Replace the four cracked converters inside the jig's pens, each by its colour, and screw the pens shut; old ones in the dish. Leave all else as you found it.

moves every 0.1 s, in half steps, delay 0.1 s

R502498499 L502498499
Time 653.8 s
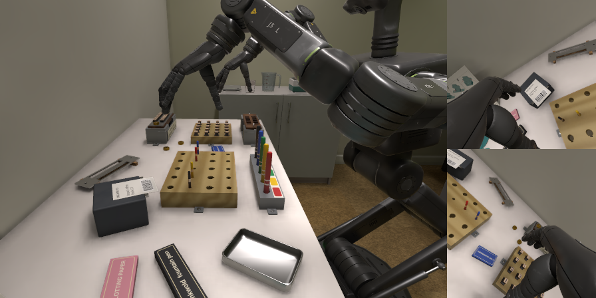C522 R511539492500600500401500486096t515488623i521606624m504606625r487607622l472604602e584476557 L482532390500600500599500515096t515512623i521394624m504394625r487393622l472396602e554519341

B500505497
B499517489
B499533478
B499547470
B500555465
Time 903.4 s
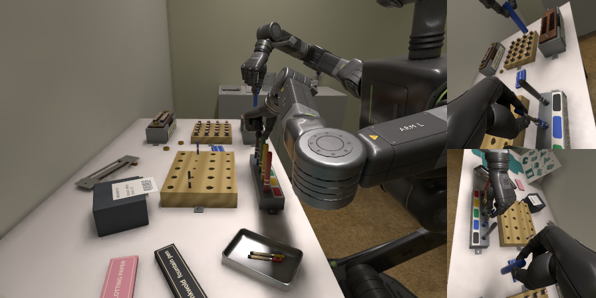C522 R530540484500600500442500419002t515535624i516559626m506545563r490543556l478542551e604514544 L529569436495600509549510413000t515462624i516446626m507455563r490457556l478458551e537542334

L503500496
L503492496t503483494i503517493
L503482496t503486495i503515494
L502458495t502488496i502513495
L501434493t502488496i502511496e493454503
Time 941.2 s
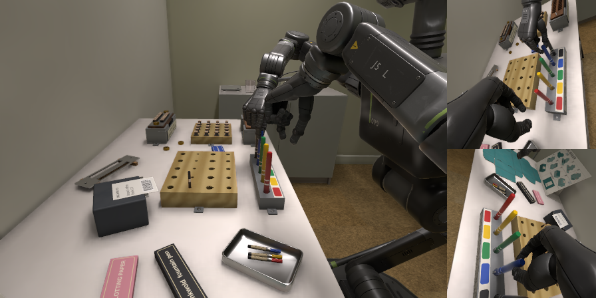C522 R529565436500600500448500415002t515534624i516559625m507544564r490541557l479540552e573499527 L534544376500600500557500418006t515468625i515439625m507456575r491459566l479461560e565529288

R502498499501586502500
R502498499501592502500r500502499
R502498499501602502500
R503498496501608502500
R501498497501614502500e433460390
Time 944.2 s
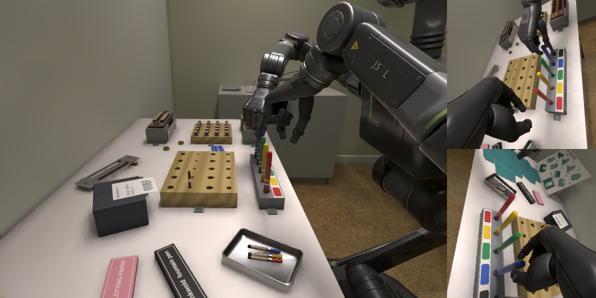C522 R529564436500600500448500414009t515530625i515564626m507544574r490540566l479539559e572503527 L534544376500600500557500418006t515468625i515439625m507456575r491459566l479461560e565529288

R503500501500406500500
R502496499498394501500
R502500499500386500500
R502498499500382500500
R502498499500382500500e431508418
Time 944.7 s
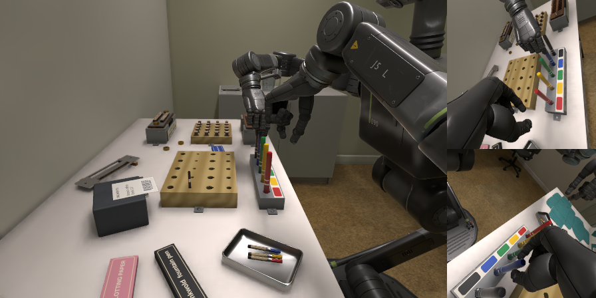C522 R529565436500600500538500407009t515530625i515564626m507544574r490540566l479539559e559519521 L534544376500600500557500417006t515468625i515439625m507456575r491459566l479461560e565529288

R502498499501382502500e436494411
R502498499501380502500e444484409
R502498499501382502500e454482411
R501498502503400501500e468470427
R501498502503442501500
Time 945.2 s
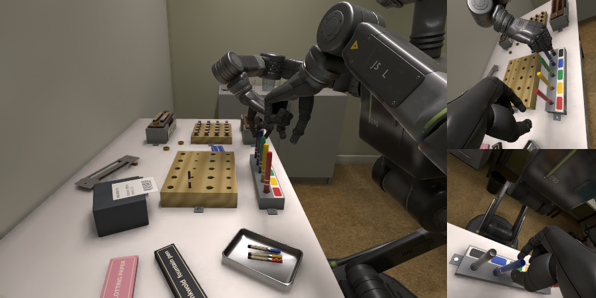C522 R529565436501600499599499486009t515530625i515564626m507544574r490540566l479539559e545519500 L534544376500600500557500418006t515468625i515439625m507456575r491459566l479461560e565529288

hold
hold
hold
hold
hold
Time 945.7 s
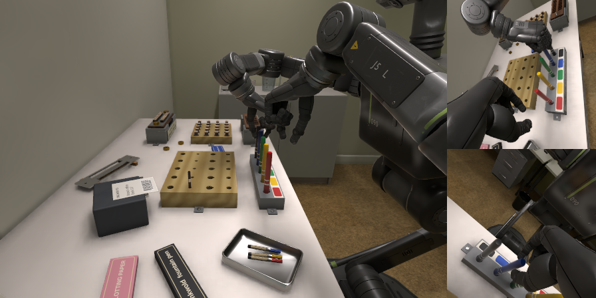C522 R529565436501600500599499511009t515530625i515564626m507544574r490540566l479539559e543516494 L534544376500600500557500417006t515468625i515439625m507456575r491459566l479461560e565529288

R503498501501502502500t501506500i501495500
R503498501501504502500
R501498502500506500500t500506500i500494500
R501498502498512501500t500502499i500498499
R501498502498548501500t500506498i501494498m500500499r500500499e515498533
R503498501500590500500t501510497i502490497m500500497r500500497l501500497
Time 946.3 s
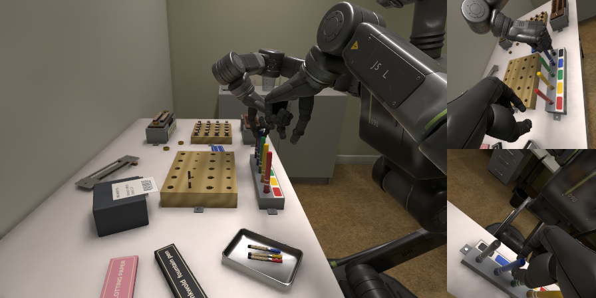C522 R529565436500600500600500503003t515534625i515560626m507544574r490540566l479539559e543516495 L534544376500600500557500418006t515468625i515439625m507456575r491459566l479461560e565529288

R502498504500614500500e543498579
R504498503498616501500m500500497r500500497
R503498501498616501500m500500497r500500497l501501498e562492586
R503498501498616501500m500500497r500500497l501501498
R501498502498618501500t502509497m500500497r500500497l500500498e571480571
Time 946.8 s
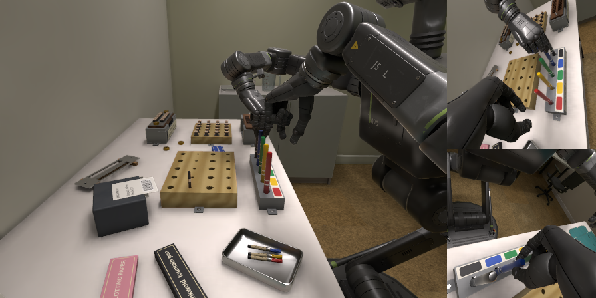C522 R529565436500600501558501418002t514535625i516559626m507544569r490540562l479540555e554515514 L534544376500600500557500417006t515468625i515439625m507456575r491459566l479461560e566529288

R503498501498614501500m500500497r500500497l500500498
R502498499498604501500e561456540 Le500498500
R504498498498588501500m500500497r500501497l500501498
R502498499498582501500
R502498499500578500500e524448500
